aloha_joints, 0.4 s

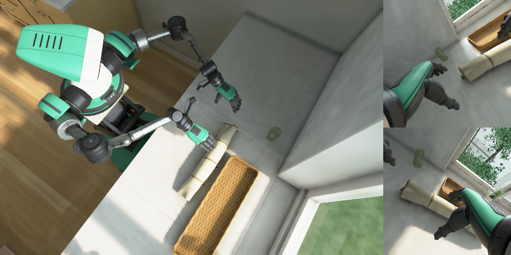R joints 116 10 -104 79 -114 65 -98, 622 79 1025, 15 10 -98, 99 -2 15, 96, tips 15 -12 123, 21 106 124, 4 107 125, -13 107 121, -29 105 102. L joints 94 64 -76 99 66 -60 42, 621 281 1026, 16 -11 -98, -99 -3 -16, 94, tips 15 8 124, 21 -101 125, 4 -101 125, -13 -101 121, -28 -100 105. Torso joints 228. Base. Camera 785 -235 2082, -22 29 -93, 83 55 -2
[1.640, 1.119, -1.325, 1.726, 1.151, -1.047, 0.734, 0.98, 0.015, 0.008, 0.124, 0.021, -0.101, 0.125, 0.004, -0.101, 0.125, -0.013, -0.101, 0.121, -0.028, -0.100, 0.105, 2.030, 0.169, -1.816, 1.381, -1.993, 1.126, -1.712, 1.00, 0.015, -0.012, 0.123, 0.021, 0.106, 0.124, 0.004, 0.107, 0.125, -0.013, 0.107, 0.121, -0.029, 0.105, 0.102, 0.228, 0.000, 0.000, 0.000]

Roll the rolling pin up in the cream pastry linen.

[1.641, 1.120, -1.325, 1.726, 1.151, -1.048, 0.733, 0.98, 0.015, 0.008, 0.124, 0.021, -0.101, 0.125, 0.004, -0.101, 0.125, -0.013, -0.102, 0.121, -0.028, -0.102, 0.104, 2.030, 0.169, -1.815, 1.381, -1.992, 1.125, -1.711, 1.00, 0.016, -0.012, 0.123, 0.021, 0.106, 0.124, 0.004, 0.106, 0.125, -0.013, 0.107, 0.121, -0.029, 0.105, 0.102, 0.228, 0.044, -0.095, 0.003]
